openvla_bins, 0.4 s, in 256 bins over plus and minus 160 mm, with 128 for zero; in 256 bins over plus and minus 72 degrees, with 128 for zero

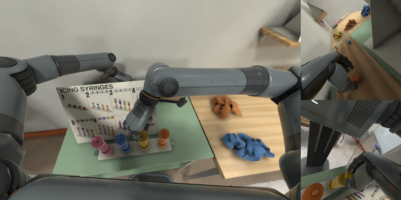R -31 120 417, 1 61 79, -68 58 -44, 20, tips 17 27 123, 25 64 124, 6 63 124, -14 42 56. L -153 -72 746, 0 61 79, -99 10 -8, 39, tips 17 -19 124, 26 -74 125, 6 -74 124, -13 -40 67. Base. Camera 600, 0 -62 -79

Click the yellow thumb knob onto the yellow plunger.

128 130 131 128 128 128 13 127 126 129 128 129 129 128 130 129 128 128 128 128 128 128 128 128 128 104 128 128 128 128 128 128 128 128 128 128 128 128 128 128 128
